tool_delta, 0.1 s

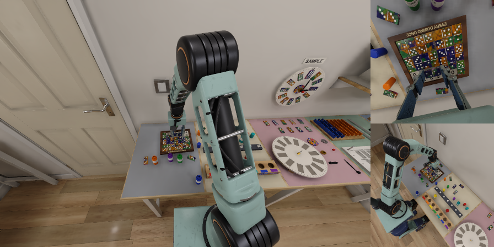R -48 607 517, -2 99 13, -99 -1 -13, 47. Base. Head -3 45. Camera 1499, 0 71 71, 100 0 0

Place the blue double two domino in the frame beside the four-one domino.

R500500504500500500497
